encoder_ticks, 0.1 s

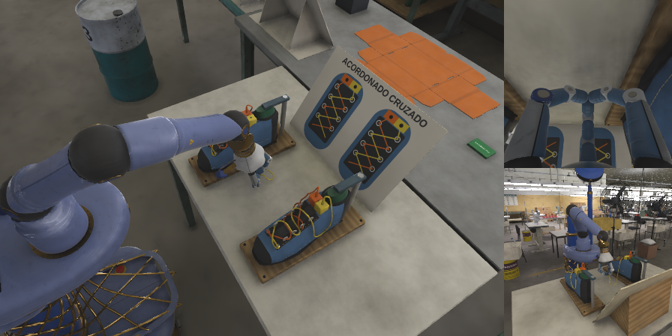R joints 50 47 54 98 -52 44 -37, 600 -104 42, 27 0 -96, 45 89 12, 0, tips 0 -9 133, 8 5 133, -5 3 131. Torso joints 454. Base. Camera 282 -611 856, 31 53 -79, 86 -51 0
2612,2579,2663,3164,1462,2550,1623,0,0,-9,133,8,5,133,-5,3,131,454,0,0,2048

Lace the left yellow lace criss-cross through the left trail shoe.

2634,2561,2642,3238,1439,2490,1649,0,0,-4,130,1,0,127,-1,0,127,454,0,0,2048
